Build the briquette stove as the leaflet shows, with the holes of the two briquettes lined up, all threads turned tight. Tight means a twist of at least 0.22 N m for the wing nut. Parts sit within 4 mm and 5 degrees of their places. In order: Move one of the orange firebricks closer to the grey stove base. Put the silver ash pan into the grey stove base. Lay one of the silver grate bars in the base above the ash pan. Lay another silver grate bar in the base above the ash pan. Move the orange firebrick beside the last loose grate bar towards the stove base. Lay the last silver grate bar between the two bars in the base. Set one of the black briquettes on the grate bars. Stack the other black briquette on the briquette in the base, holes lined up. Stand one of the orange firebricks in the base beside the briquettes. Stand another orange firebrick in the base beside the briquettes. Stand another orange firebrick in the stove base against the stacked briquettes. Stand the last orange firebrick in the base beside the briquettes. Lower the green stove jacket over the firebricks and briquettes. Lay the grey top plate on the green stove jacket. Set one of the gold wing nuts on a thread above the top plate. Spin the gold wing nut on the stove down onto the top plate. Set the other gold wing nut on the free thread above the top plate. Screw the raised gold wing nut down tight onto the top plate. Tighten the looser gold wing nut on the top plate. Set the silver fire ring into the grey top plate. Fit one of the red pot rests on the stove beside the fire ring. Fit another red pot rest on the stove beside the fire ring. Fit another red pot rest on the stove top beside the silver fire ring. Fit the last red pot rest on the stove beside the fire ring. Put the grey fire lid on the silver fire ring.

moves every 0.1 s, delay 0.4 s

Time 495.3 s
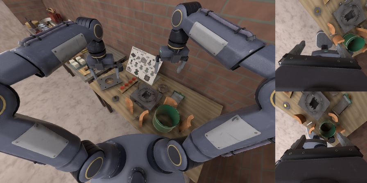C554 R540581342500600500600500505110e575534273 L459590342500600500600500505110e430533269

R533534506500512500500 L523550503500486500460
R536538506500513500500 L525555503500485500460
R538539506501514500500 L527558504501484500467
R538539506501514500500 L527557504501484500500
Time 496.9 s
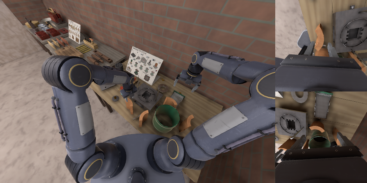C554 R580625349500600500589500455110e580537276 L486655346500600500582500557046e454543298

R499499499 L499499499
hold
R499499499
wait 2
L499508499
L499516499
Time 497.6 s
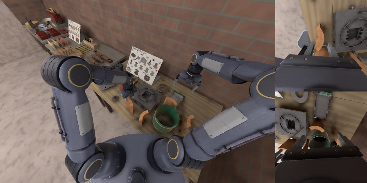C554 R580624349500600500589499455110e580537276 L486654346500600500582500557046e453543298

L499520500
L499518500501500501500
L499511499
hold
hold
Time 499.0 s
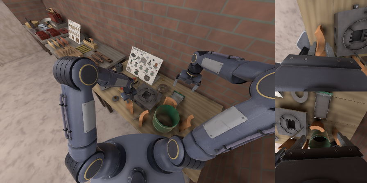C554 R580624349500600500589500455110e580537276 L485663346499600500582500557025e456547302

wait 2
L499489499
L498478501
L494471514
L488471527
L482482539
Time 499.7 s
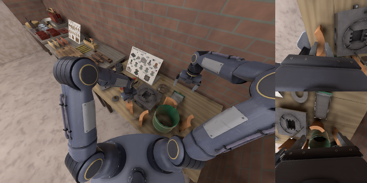C554 R580624349500600500589499455110e580537276 L485662346499600500582501557025e456546301

L478494545
L476503546
L479507542
L487515527
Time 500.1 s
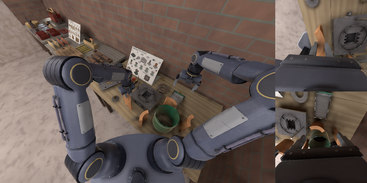C554 R580624349500600500589500455110e580537276 L480652357499600500582501557025e452546302

L495520511
L499516502
L500509500
L500504499
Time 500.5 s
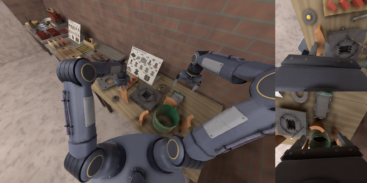C554 R580624349501600500589499455110e580537276 L472656374499600500582500557025e450555312

L500501498
L500499498
hold
L500498499
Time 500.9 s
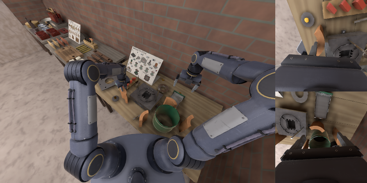C554 R580624349500600500589499455110e580537276 L472662375499600500582500557025e451558315

hold
hold
L500500499500500500521
hold
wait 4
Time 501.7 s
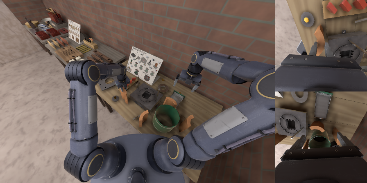C554 R580624349500600500589500455110e580537276 L472663375499600500582501557025e451559315

L499492499
L499478499
L504474491502508500486
L510482477504521501500
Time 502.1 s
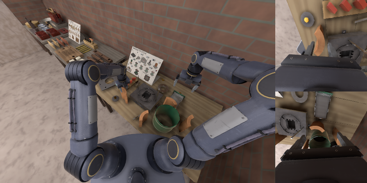C554 R580624349500600500589500455110e580537276 L472663375499600500582500557046e451559315

L516498464506533502500
L519518457507540503500
L522532453508543502500
L523535452508544500500
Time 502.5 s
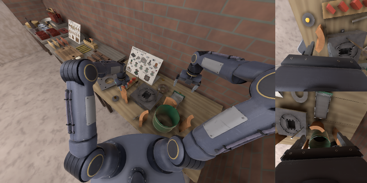C554 R580624349500600500589499455110e580537276 L473655372499600502587499549046e449552309

L523534453508543498500
L524535451508545497500
L524534452507543495500
L524534452505542494500
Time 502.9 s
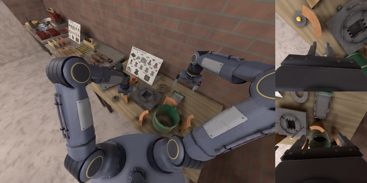C554 R580624349500600500589500455110e580537276 L481664354501599514600500491032e450547303

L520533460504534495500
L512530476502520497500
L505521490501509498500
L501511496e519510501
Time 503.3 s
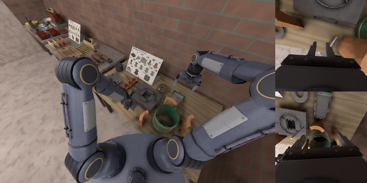C554 R580624349500600500589499455110e580537276 L491679333518597519572500431032e463550305

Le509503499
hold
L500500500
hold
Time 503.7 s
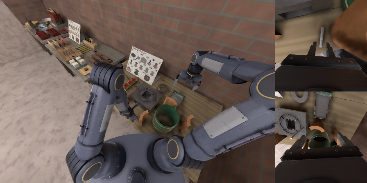C554 R580624349500600500589499455110e580537276 L496690324527595515550500413032e479557306

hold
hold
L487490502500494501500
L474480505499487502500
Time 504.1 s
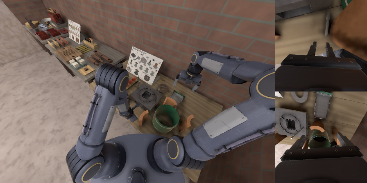C554 R580624349500600500589500455110e580537276 L496691324527595515550500414032e480558306

L462472507497481503500
L455468508497477503500
L450464509497476504500
L450463508496475504500
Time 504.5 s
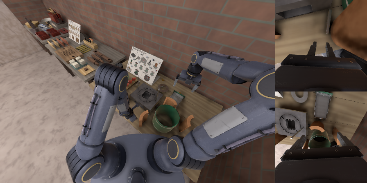C554 R580624349500600500589500455110e580537276 L494689324526595516553500415032e477556306

L449463508495474503500
L449462508495474502500
L450462508495475502500
L450462508495475502500
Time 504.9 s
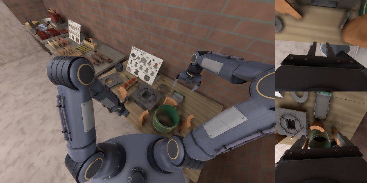C554 R580624349500600500589500455110e580537276 L473673329514597519580500441032e441542296

L450463508495475501500
L449462508494474501500
L450462508494474500500
L452464507495475500500
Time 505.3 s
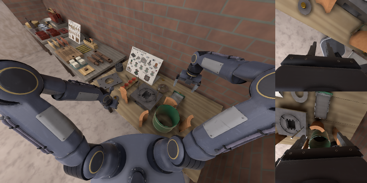C554 R580624349500600500589500455110e580537277 L450657332504599515597500476032e424537279

L453464507495475500500
L456466507495477499500
L462471506496480499500
L471478504497484499500
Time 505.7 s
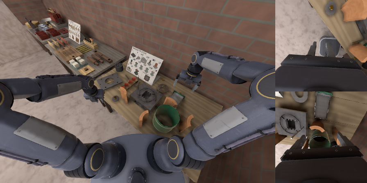C554 R580624349500600500589500455110e580537276 L431642336500600509599499510032e420536270

L484488502
L495497500500498500500
L500500500
hold
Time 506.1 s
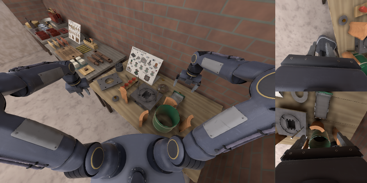C554 R580624349500600500589500455110e580537276 L411626339500600501589500546032e419536268

hold
L501500499
L501501499
L501501499499500500500e495503500
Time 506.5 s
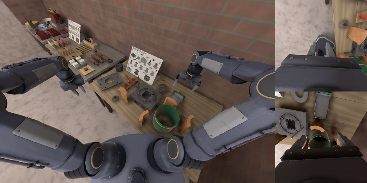C554 R580624349500600500589499455110e580537276 L408624340501600500586499550032e419536268

L501502499e491504500
Le490504499
L501501499e490504499
Le489505499
L500499500e488505498
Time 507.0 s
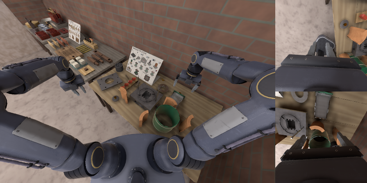C554 R580624349500600500589499455110e580537276 L408625340500600499586500550032e417537268

Le489505497
L499498500e491504497
L499498499e493503497
L499498499501500500500e495502497
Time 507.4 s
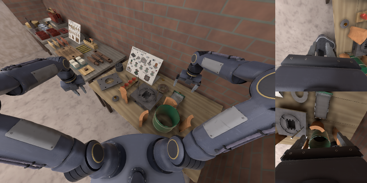C554 R580624349500600500589500455110e580537276 L409625340500600499586500550032e412539267

hold
L500499500
hold
hold
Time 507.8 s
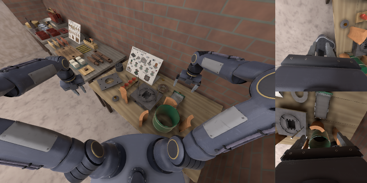C554 R580624349500600500589499455110e580537276 L408624340501600499586500550032e409540266

hold
R504507505500489500460
R509515510500478500460
R512522515500469500460
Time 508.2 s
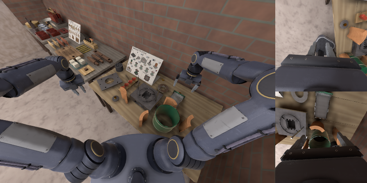C554 R580624349500600500589499455110e580537276 L408624340500600500586500550032e409540266

R514524517501463500500
R516527519500459500500
R517528520500458500460
R516529521501457500464
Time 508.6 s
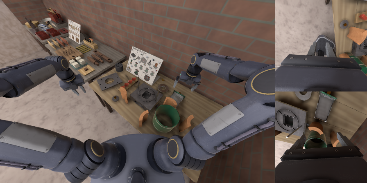C554 R583630353500600500598500483110e581539282 L408624340500600500586500550032e409540266

R516529520501456500500
R517530520500455500500
R517529521500456500500
R517529521501456500500
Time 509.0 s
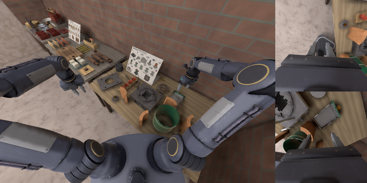C554 R590641361500600500593500536070e585545290 L408624340500600500586500550032e409540266

R516528520501457500500
R516529520501456500500
R516529520501455500500e517536517
R517529520501456499500
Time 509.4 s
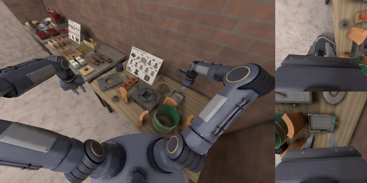C554 R597654370500600500550500587046e592556301 L408624340500600500586500550032e409540266

R517529520501456499500
R515528520500458500500
R514530519500460500500
R511530513501471500500
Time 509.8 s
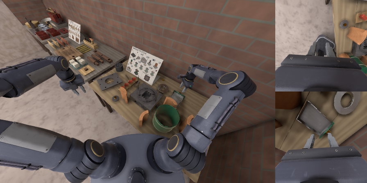C554 R605669381499600500477500597046e600574311 L408624340500600500586500550032e409540266

R506525506501485499500
R503516502501493499500
R500505501
hold
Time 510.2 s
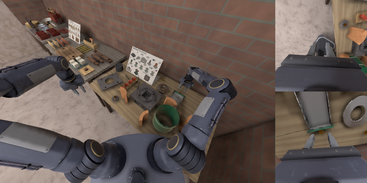C554 R611682388499600500430499571046e602591318 L408624340500600500586500550032e409540266

R499499499500500500500
hold
hold
R500500500
hold
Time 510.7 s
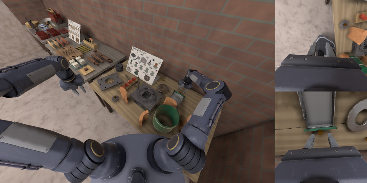C554 R612686389500600500425500566046e602594319 L408624340500600500586500550032e409540266

hold
R500509498
R500518498
R501523498
R501523499500499500500
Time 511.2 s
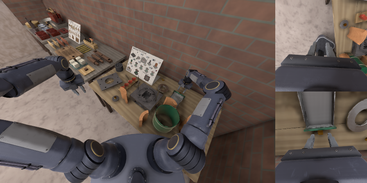C554 R612686389500600500425500566046e602594319 L408624340500600500586500550032e409540266

R500523498
R500520498
R500512499
hold
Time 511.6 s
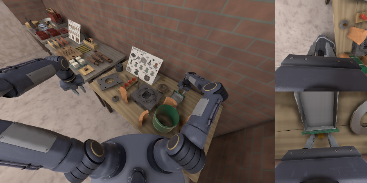C554 R612694389500600500425500566046e602598320 L408624340500600500586500550032e409540266

hold
R500499499500500500460
R500499499500500500460
R500499499500500500460
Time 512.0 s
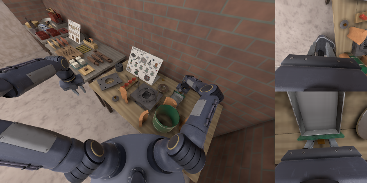C554 R612701389500600500425500566046e602604321 L408624340500600500586500550032e409540266

hold
R500499499500500500462
hold
hold
hold
